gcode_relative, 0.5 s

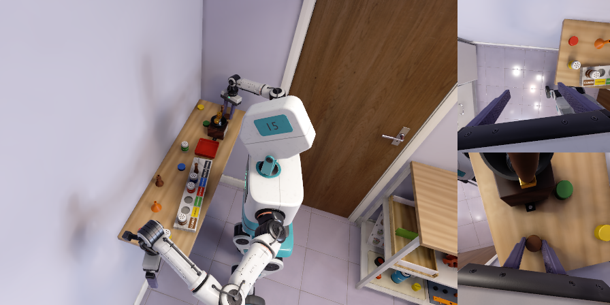R 256 -698 16, 7 10 -99, 82 -57 0, 42. L 441 370 235, 0 0 -100, 0 -100 0, 128. Base. Camera 258 752 1335, -2 -65 -76, -99 -7 9

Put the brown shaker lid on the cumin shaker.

T1 G91 G1 X19.1 Y7.0 Z24.2 A0.0 B0.0 C0.0 S34.0
